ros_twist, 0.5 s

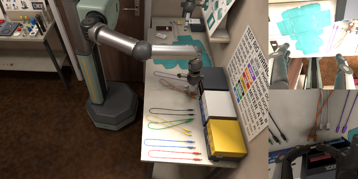R 698 -273 910, 12 12 -99, -3 99 11, 13, tips 0 -16 129, 23 103 129, 0 14 131, -23 103 129. L 603 66 1162, 0 0 -100, 0 -100 0, 126, tips 0 76 145, 23 -74 147, 0 -74 147, -23 -74 147. Base. Camera 510 -1106 1891, -14 60 -79, 98 20 -2

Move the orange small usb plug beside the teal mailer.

right_twist: {linear: {x: 0.010, y: -0.002, z: -0.094}, angular: {x: 0.00, y: 0.00, z: -0.06}}
right_gripper: {position: 0.016}
right_thumb: {thumb_x: 0.000, thumb_y: 0.000, thumb_z: 0.000}
right_index: {index_x: 0.000, index_y: 0.000, index_z: 0.000}
right_middle: {middle_x: 0.000, middle_y: 0.003, middle_z: 0.000}
right_ring: {ring_x: 0.000, ring_y: 0.000, ring_z: 0.000}
left_twist: {linear: {x: 0.000, y: 0.000, z: 0.000}, angular: {x: 0.00, y: 0.00, z: 0.00}}
left_gripper: {position: 0.126}
left_thumb: {thumb_x: 0.000, thumb_y: 0.000, thumb_z: 0.000}
left_index: {index_x: 0.000, index_y: 0.000, index_z: 0.000}
left_middle: {middle_x: 0.000, middle_y: 0.000, middle_z: 0.000}
left_ring: {ring_x: 0.000, ring_y: 0.000, ring_z: 0.000}
cmd_vel: {linear: {x: 0.000, y: 0.000}, angular: {z: 0.000}}
